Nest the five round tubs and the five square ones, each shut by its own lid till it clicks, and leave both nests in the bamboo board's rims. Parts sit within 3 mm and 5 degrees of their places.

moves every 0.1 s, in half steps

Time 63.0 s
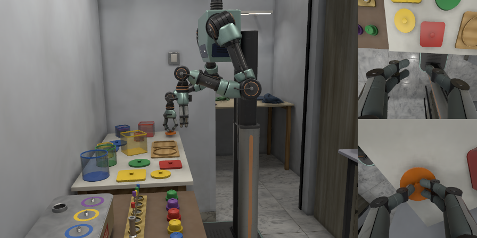C511 R477622772500600499409500542010t500487643i512513645m488514645e551533774 L499578604500600500493500600031t500524646i512477647m488477647e576540600

R441418476502500502500
R431422474
R420430469m500477489
R414446465500500502500
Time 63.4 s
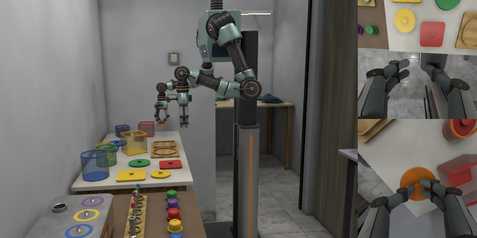C511 R462606767499600501409499542010t500487643i512513645m488514645e541535773 L499578604500600500493500600031t500524646i512477647m488477647e576540600

R405466462
R401486461
R403512463502500502500
R410530466
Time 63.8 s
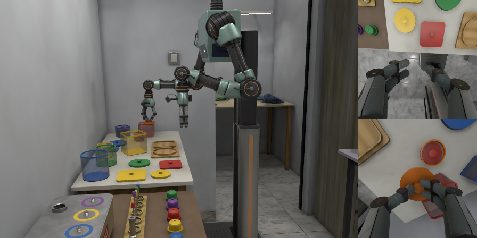C511 R440603759498600501410498543010t500487643i512513645m488514645e521539759 L499578604500600500493500600031t500524646i512477647m488477647e576540600

R437534473
R464528484
R485518494
hold
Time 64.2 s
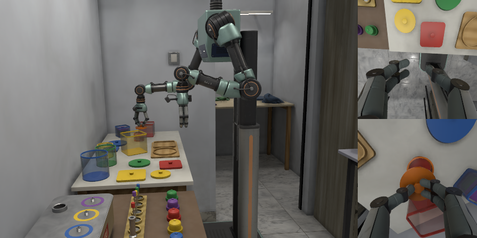C511 R430609755498600501409497542010t500487643i512513645m488514645e510539751 L499578604500600500493500600031t500524646i512477647m488477647e576540600

hold
hold
R491508489500500502500
R482518480t500524487m500476489
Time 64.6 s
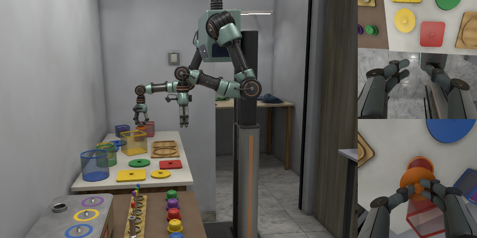C511 R430609755497600502410497542010t500487643i512513645m488514645e509539750 L500578604500600500493500600031t500524646i512477647m488477647e576540600

R482522480
R488526485
R495522492
R500516498
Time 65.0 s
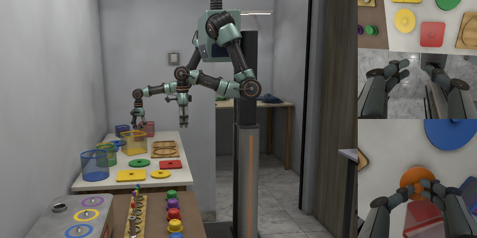C511 R426616751497600502409496542010t500486643i512512645m488513645e505538746 L499578604500600500493500600031t500524646i512477647m488477647e576540600

R502514500
R502512500
hold
R502502500
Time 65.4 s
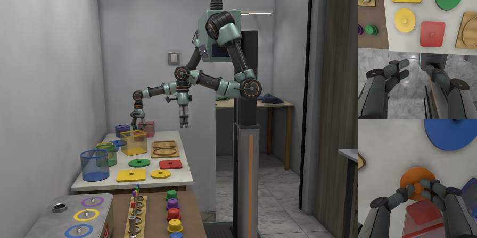C511 R426618751496600502410496542010t500486643i512512645m488513645e504537745 L500578604500600500493500600031t500524646i512477647m488477647e576540600

hold
hold
R502508500
R502516500
R504522500
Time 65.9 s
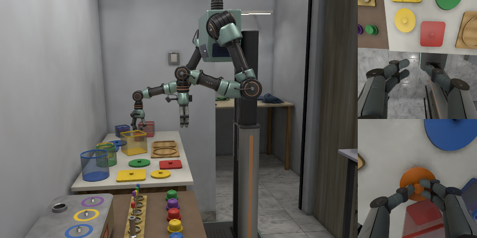C511 R426618751496600502410496542010t500486643i512512645m488513645e503537745 L500578604500600500493500600031t500524646i512477647m488477647e576540600

R504528500
Rt500526486i500479490m500478490
hold
hold
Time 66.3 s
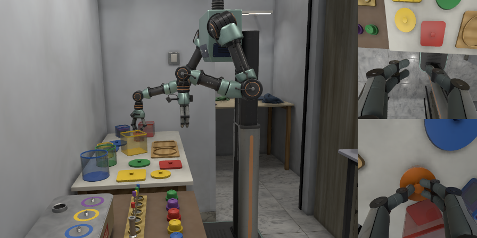C511 R426619751496600502410495542010t500487643i512512645m488514645e503536745 L500578604500600500493500600031t500524646i512477647m488477647e576540600

R502514500
R502502500
R502490502
R504478502
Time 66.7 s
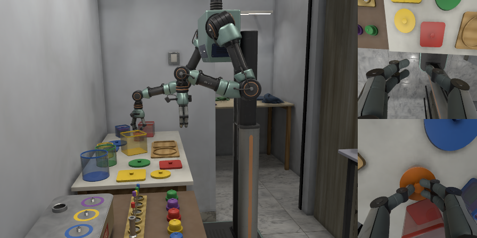C511 R425618751497600502409496542009t500487643i512512645m488514645e504537745 L499578604500600500493500600031t500524646i512477647m488477647e576540600

R502460502500500502500
R500446504
R499438510500500502500
R496436517500500502500
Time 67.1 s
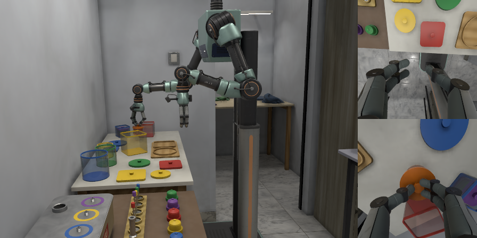C511 R425606753495600502410495542009t500487643i512512645m488514645e507538748 L500578604500600500493500600031t500524646i512477647m488477647e576540600

R490436521502500502500
R489436523502500502500
R487438530500500502500
R486442534500500502500
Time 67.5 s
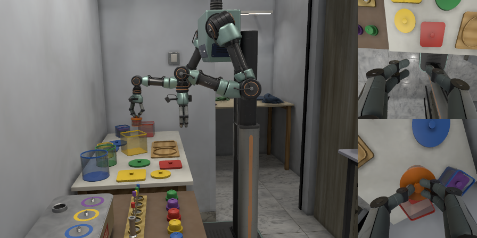C511 R422592759493600503410493542009t500487643i512512645m488514645e506536754 L499578604500600500493500600031t500524646i512477647m488477647e576540600

R486450536
R486460536500500502500
R487472530
R492484521
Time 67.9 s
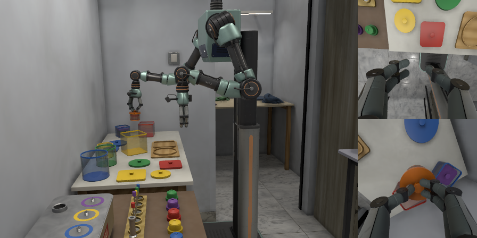C511 R419585766492600503410492542009t500487643i512512645m488514645e503532759 L499578604500600500493500600031t500524646i512477647m488477647e576540600

R495490511
hold
hold
hold
hold
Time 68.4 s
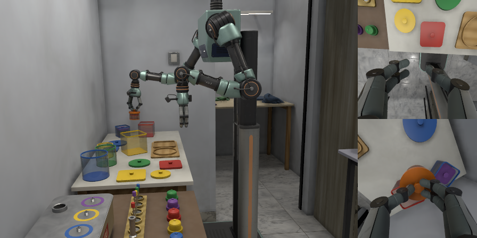C511 R418584767492600503410492542009t500487643i512512645m488514645e502531760 L499578604500600500493500600031t500524646i512477647m488477647e576540600

B499499506
B497498516
B494497528
B492495539
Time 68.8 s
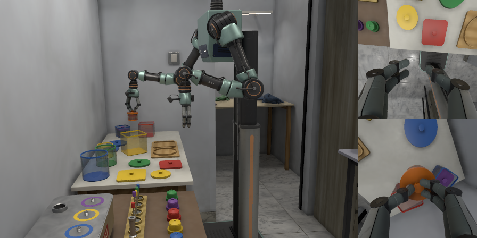C511 R415585761492600503408492538009t500487643i512512645m488514645e499532758 L503578603500600500488500599031t500524646i512477647m488477647e581540601

B491494548
B489493557
B487492565
B487491570
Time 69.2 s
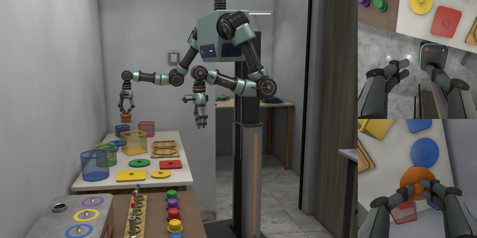C511 R407585739492600501403492522009t500487643i512512645m488514645e490532750 L521578597500600500472500596031t500524646i512477647m488477647e597540609

B486490574
B485490577
R502498502 B485490577
B486490575
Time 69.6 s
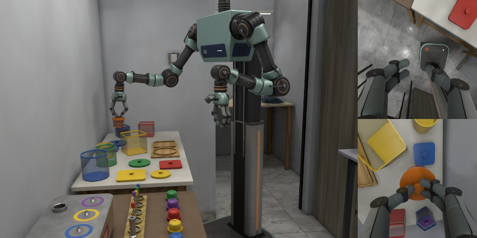C511 R402584706492600499400492499009t500487643i512512645m488514645e480532737 L545578596500600500450500587031t500524646i512477647m488477647e617540625

B487490572
B487491569
B488493560
B490493554
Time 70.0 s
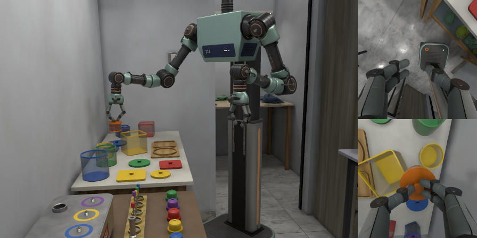C511 R403585678492600498403492478009t500487643i512512645m488514645e474531723 L567578599500600500433500575031t500524646i512477647m488477647e631540642

B492494546
B493496535
B495498524
B498498512
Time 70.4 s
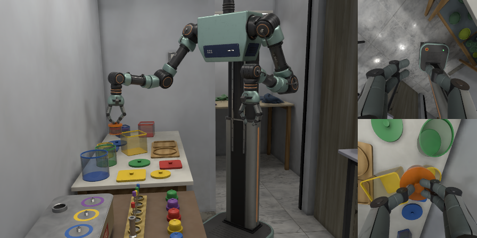C511 R407585662492600497406492467009t500487643i512512645m488514645e472531715 L578578602500600500425500567031t500524646i512477647m488477647e637540652

hold
hold
hold
hold
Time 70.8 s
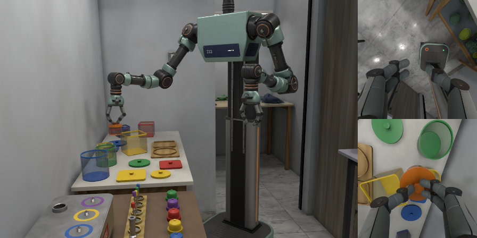C511 R407585661493600497406492467009t500487643i512512645m488514645e471531715 L579578602500600500425500566031t500524646i512477647m488477647e637540653

hold
R496488502
R486480504
R473468507
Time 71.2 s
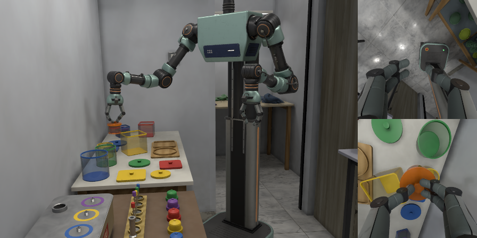C511 R405583661492600497406492467009t500487643i512512645m488514645e470531715 L579578602500600500425500566031t500524646i512477647m488477647e637540653

R465458508
R459450511
R457448511
R457448511
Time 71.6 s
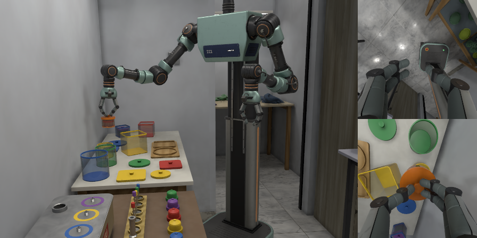C511 R396573663493600497406492467009t500487643i512512645m488514645e463525714 L579578602500600500425500566031t500524646i512477647m488477647e637540653

R465454510500498502500
R473464509
R482474504
R492486503
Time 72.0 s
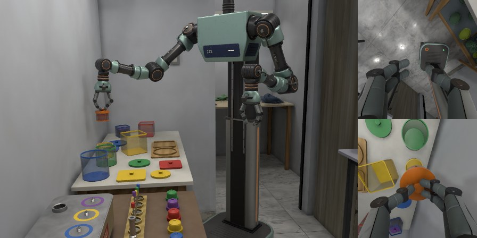C511 R389565665492600497406491466009t500487643i512512645m488514645e458520712 L579578602500600500425500566031t500524646i512477647m488477647e637540653

hold
hold
hold
R504500500 L502502500
R504510500e499512494 L502512500e498514498
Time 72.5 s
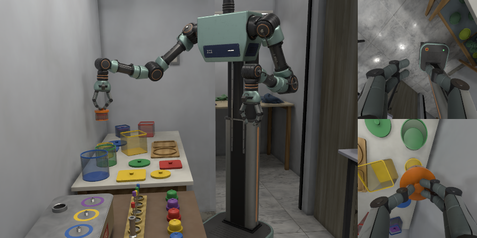C511 R389565665492600497406491466009t500487643i512512645m488514645e458519712 L579578602500600500425500566031t500524646i512477647m488477647e637540653

R502526502e500528496 L502528502e498532498
R502538502t500526485i500480491e500540496 L502540502e498542500
R502548500500500500500e502542496 L502548500e498542502
R502548500e502542496 L502548500e498540502
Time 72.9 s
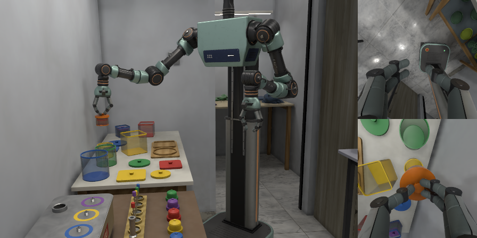C511 R389574665492600497406492466009t500487643i512513645m488514646e458527712 L579587602500600500425500566031t500524646i512477647m488477647e637547653

R502538502e500538498 L502542502e498540500
R504536502e500540498 L504540502e498542500
R504536502e500540498 L502538502e498540498
R502536500e500538496 L502536502e498540498
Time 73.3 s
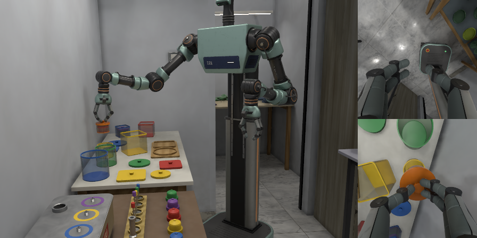C511 R389583665492600497406492466009t500487643i512513645m488514646e458536712 L579596602500600500425500566031t500524646i512477647m488477647e637556654

R502536500e500538496 L502538500e500540498
R502536500e500538498 L502538500e500540498
R502534502e500538498 L502536500e498540498
R502530502e498538498 L502532502e500542496
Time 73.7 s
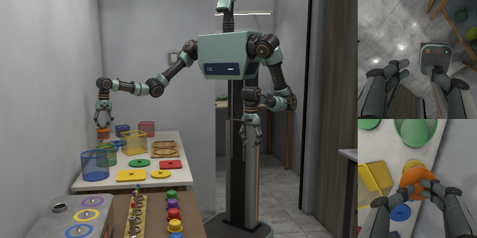C511 R389592665492600497406492466009t500487643i512513645m488514646e458545712 L579605602500600500425500566031t500524646i512477647m488477647e637565654

R502518502e496534498 L502522502e499538492
hold
R502498500 L502500500
hold
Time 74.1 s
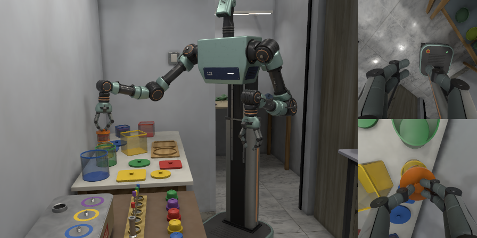C511 R389595665492600497406491466009t500487643i512513645m488514646e458549712 L579608602500600500425500566031t500524646i512477647m488477647e637570653

R504500502
hold
hold
R504508502
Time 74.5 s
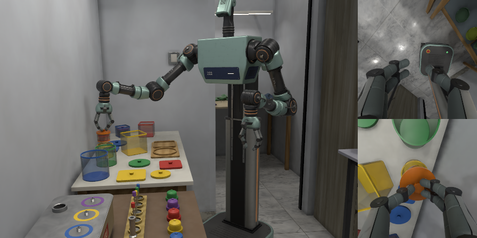C511 R389595665492600497406492466009t500487643i512513645m488514646e458549712 L579608602500600500425500566031t500524646i512477647m488477647e637570653

R506520501
R506536501502500500500
R506546501502500498500
R504550502
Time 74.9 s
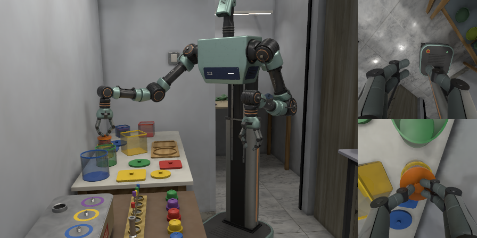C511 R390603665493600498406493466009t500487643i512513645m488514646e460551711 L579608602500600500425500566031t500524646i512477647m488477647e637570653

R502548502
R502538502
R502528500502500500500
R502524500
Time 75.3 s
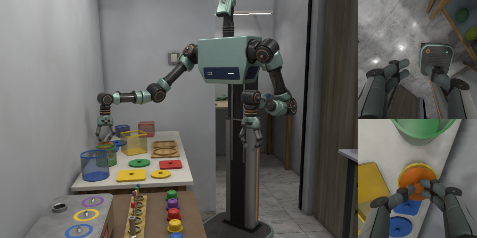C511 R390613665494600499406494466009t500487643i512513645m488514646e461551709 L579608602500600500425500566031t500524646i512477647m488477647e637570653

R502522500
R502522502
R502518502
R502508500
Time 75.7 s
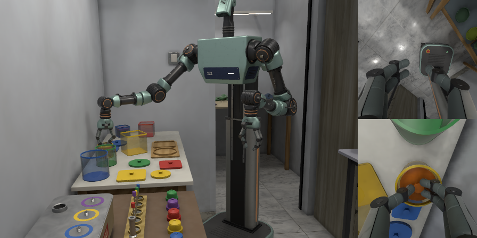C511 R390617665494600499406494466009t500487643i512513645m488514646e461552708 L579608602500600500425500566031t500524646i512477647m488477647e637570653

hold
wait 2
R502498502t500520490i500484493m500483493
R502496502t500507497i500494498m500494498
Rt500499500i500501500m500501500
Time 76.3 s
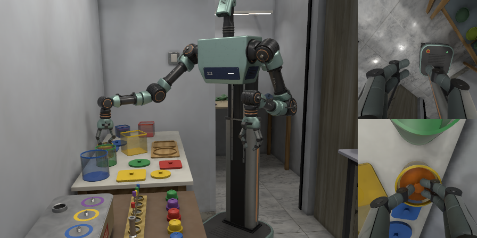C511 R390617665494600499406494466011t500486643i512513646m488514646e461552708 L579608602500600500425500566031t500524646i512477647m488477647e636570653

R502496502t500498500i500502500m500502500
R504494502t500498500i500503500m500503500
R502488502t500497500i500503500m500503500
R502474504500500498500t500493501i500507500m500506500
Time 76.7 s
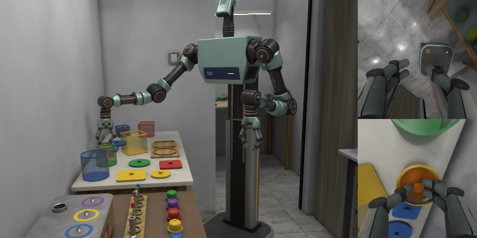C511 R390616665494600499406494466017t500483644i512516646m488518646e461552708 L579608602500600500425500566031t500524646i512477647m488477647e637570653

R501462508500498498500
R499462530500494498500t500495501
R500470556502492498500m500502500
R501484578502490498500t500498501i500502501
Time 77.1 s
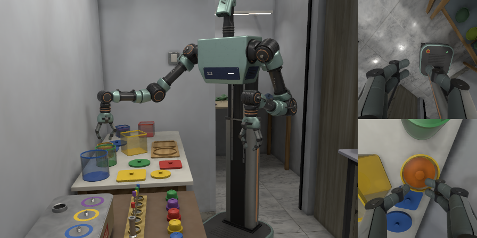C511 R390610670495600499407495463029t500477645i512522646m488522646e460551715 L579608602500600500425500566031t500524646i512477647m488477647e637570653

R500496593502488496500
R500512587502488496500
R500530570500488496500
R501554558502488496500
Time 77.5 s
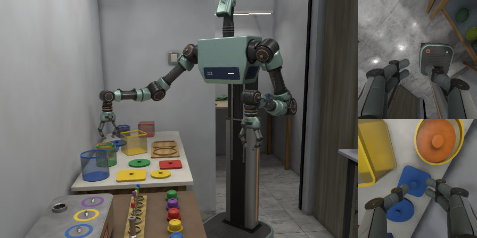C511 R389612690498600500411498454031t500475645i512524647m488523646e460551730 L579608603500600500425500566031t500524646i512477647m488477647e637570653

R499570544502488496500
R501566526
R503550510
R504536502
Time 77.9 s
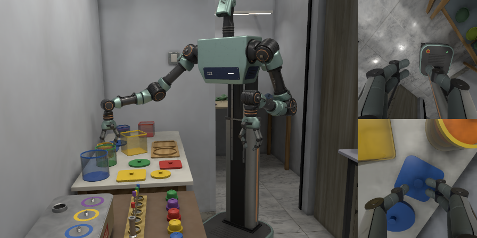C511 R389626696500600500414500449031t500475645i512524647m488523646e460552728 L579608602500600500425500566031t500524646i512477647m488477647e636570653

R502524500
R502510500
hold
hold
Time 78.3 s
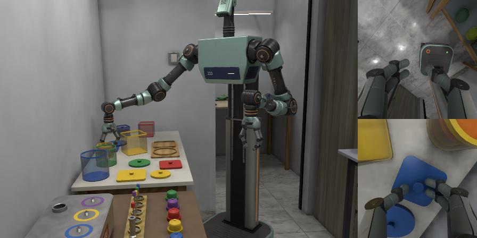C511 R389629696500600500414500449031t500475645i512523646m488523646e460552726 L579608602500600500425500566031t500524646i512477647m488477647e636570653

hold
Rt500508500i500492500m500493500
Rt500512500i500488500m500489500
R502506502t500512500m500489500
Rt500512495i500490497m500491497
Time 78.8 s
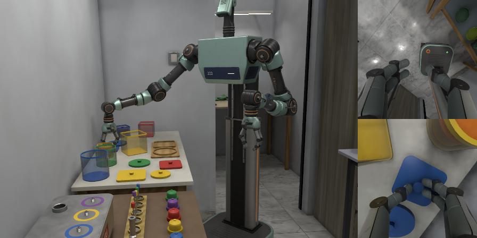C511 R389629696500600500414500449015t500483646i512516647m488515647e460552726 L579608602500600500425500566031t500524646i512477647m488477647e636570653

Rt500522489i500483492m500485493
Rt500527484i500478489m500481490
Rm500483492
Rt500527485i500478490m500482492
R502506500t500527485
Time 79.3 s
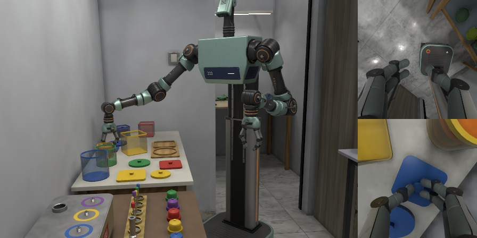C511 R389629696500600500414500449010t500486644i512514645m488511645e460552726 L579608602500600500425500566031t500524646i512477647m488477647e636570653

hold
hold
hold
R502494502500494500500
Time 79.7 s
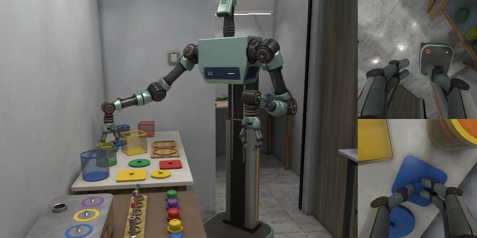C511 R389629696500600500414500449010t500486644i512514646m488511645e460552726 L579608602500600500425500566031t500524646i512477647m488477647e636570653

R502478502500488500500
R499456506500480500500
R496442517498470500500i500477489m500481491
R486436534498460500500
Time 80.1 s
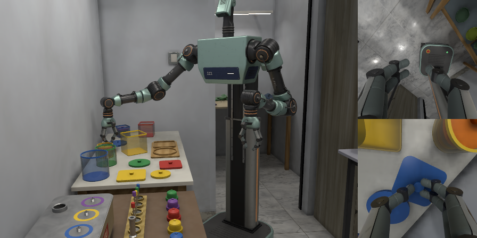C511 R388620699500600499425499433010t500487644i512514646m488512645e460551732 L579608602500600500425500566031t500524646i512477647m488477647e636570653

R477438549498454502500
R472442553496454502500
R472450552498458500500
R478460541498466500500
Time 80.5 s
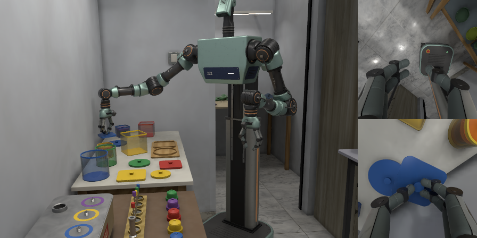C511 R381608710499600497451497413010t500487644i512514646m488512645e456544740 L579608603500600500425500566031t500524646i512477647m488477647e636570653

R489472525498478502500
R495486513500490502500
R500494504
hold
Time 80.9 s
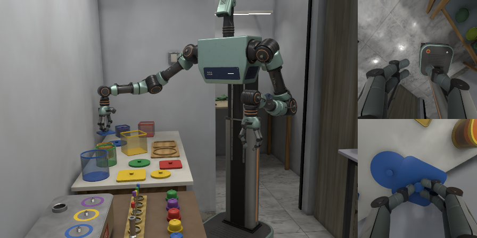C511 R380606712498600497458497409010t500487644i512514646m488512645e455541743 L579608602500600500425500566031t500524646i512477647m488477647e636570653

hold
B500499499
B497495490
B492487473
Rt500525486 B486479455
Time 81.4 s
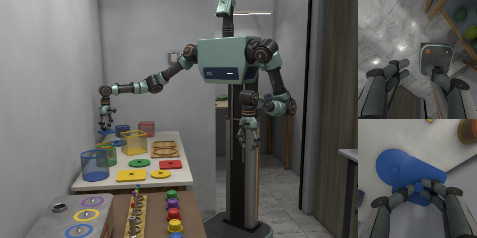C511 R380606721498600498454497411010t500487644i512514646m488512645e456541750 L575608604500600501428500569031t500524646i512477647m488477647e634570653

R499500512 B482473445
B481471442
B483474447
R504496496 B486480457
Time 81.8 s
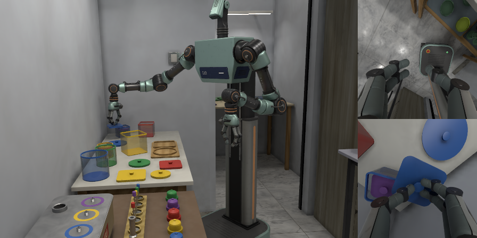C511 R384607769498600497440496420010t500486644i512514646m488512645e464541783 L556607621500600499440501580031t500524646i512477647m488477647e623570658

B492489475
hold
hold
hold
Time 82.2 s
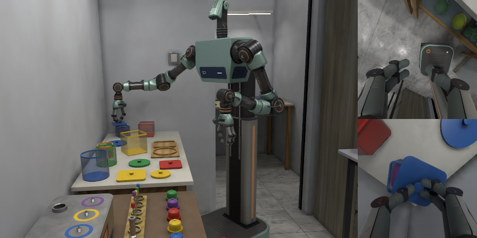C511 R387606780498600497436496423010t500487644i512514646m488512645e467541791 L552608625500600500444500583031t500524646i512477647m488477647e621570658

hold
hold
hold
hold
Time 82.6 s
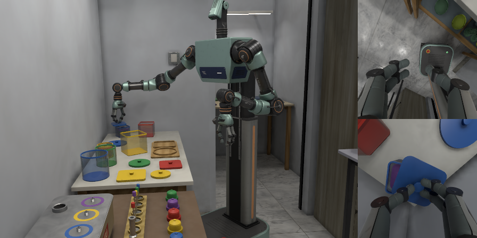C511 R387606780498600497437497423010t500487644i512514646m488512645e467541791 L552608624500600500444500583031t500524646i512477647m488477647e621570659

hold
hold
hold
R498492514500488500500
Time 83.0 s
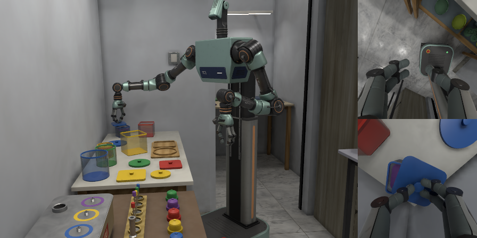C511 R387606779498600498437497423010t500487644i512514646m488512645e467541791 L552608624500600500444500583031t500524646i512477647m488477647e621570659

R495488529500474500500
R493486531500472500500
R495488525500478500500
R498490514500486500500
